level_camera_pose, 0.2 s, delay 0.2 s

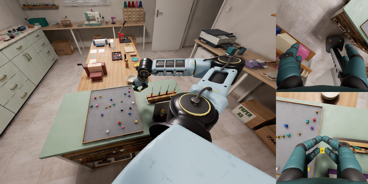R 7 463 492, -14 93 35, 94 0 35, 0, tips 19 -6 130, 19 7 130, -19 14 131, -19 -13 131. L -470 260 -136, 0 100 0, 58 0 81, 112, tips 19 66 131, 19 -66 131, -19 -66 131, -19 66 131. Base. Head -54 46. Camera 619, 0 72 70, 100 0 0
R502616373486593535594500535000t500500500i500500500m500500500r500500500 L382565216500600500558500581112t500500500i500500500m500500500r500500500 B500500500 E500500

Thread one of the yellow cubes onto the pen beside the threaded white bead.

R531607379490593536597500526000t500503499i500496499m500495499r500505499 L383565216500600500558500581112
